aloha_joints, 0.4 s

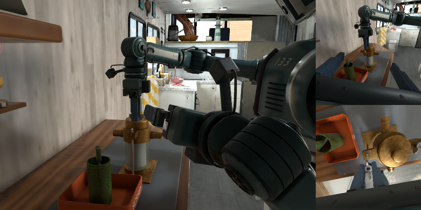R joints 97 10 -85 73 -85 99 57, 506 -10 1133, -1 -1 -100, 11 -99 1, 17. L joints -11 31 46 136 -64 77 -51, 323 258 1208, 52 -85 -7, -83 -49 -26, 110. Torso joints 482. Base. Camera 258 666 1316, 25 -95 -20, -97 -25 0
[-0.191, 0.536, 0.806, 2.377, -1.117, 1.340, -0.898, 1.00, 1.695, 0.178, -1.483, 1.273, -1.484, 1.722, 0.992, 0.15, 0.482, 0.000, 0.000, 0.000]

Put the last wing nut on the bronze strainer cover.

[-0.191, 0.536, 0.807, 2.378, -1.117, 1.340, -0.897, 1.00, 1.671, 0.156, -1.501, 1.216, -1.507, 1.696, 0.953, 0.00, 0.482, 0.000, 0.000, 0.000]
